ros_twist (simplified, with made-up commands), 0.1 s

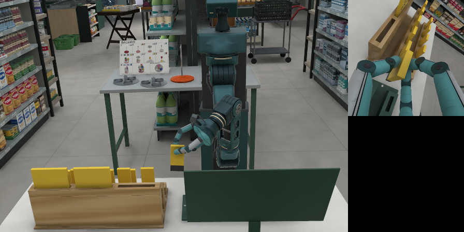R 460 -139 1105, 13 -83 -55, -99 -15 0, 7, tips 0 -19 152, 8 4 149, -7 4 149. Base. Camera 1604 69 1696, -91 -17 -37, -16 99 -5

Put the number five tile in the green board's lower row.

twist: {linear: {x: -0.109, y: 0.102, z: -0.144}, angular: {x: 0.00, y: 0.00, z: -0.03}}
gripper: {position: 0.001}
thumb: {thumb_x: 0.000, thumb_y: 0.000, thumb_z: 0.000}
index: {index_x: 0.000, index_y: 0.000, index_z: 0.000}
middle: {middle_x: 0.000, middle_y: 0.000, middle_z: 0.000}
cmd_vel: {linear: {x: 0.000, y: 0.000}, angular: {z: 0.00}}
